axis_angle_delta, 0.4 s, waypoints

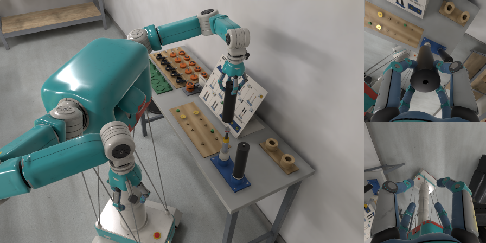R 309 -402 437, 0 0 -100, -100 8 0, 62, tips 0 -38 123, 38 0 123, 0 38 123, -38 0 123. L 476 173 437, 0 1 -100, 92 40 0, 45, tips 0 30 123, 30 0 123, 0 -28 123, -28 0 123. Base. Camera 592 -782 1120, -24 70 -67, 95 31 -1

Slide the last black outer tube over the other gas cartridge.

right position: 0.0 0.0 0.0; gripper: 6.2; thumb: 0.0 0.0 0.0; index: 0.0 0.0 0.0; middle: 0.0 0.1 0.0; ring: 0.0 0.0 0.0
left position: 0.8 -2.1 0.3; rotation: -0.06 0.03 -1.00 1.6; gripper: 3.0; thumb: 0.0 -2.0 -0.8; index: -2.6 0.4 -1.2; middle: 0.2 2.3 -0.9; ring: 2.2 0.4 -1.0
base: 0.0 0.0 0.0
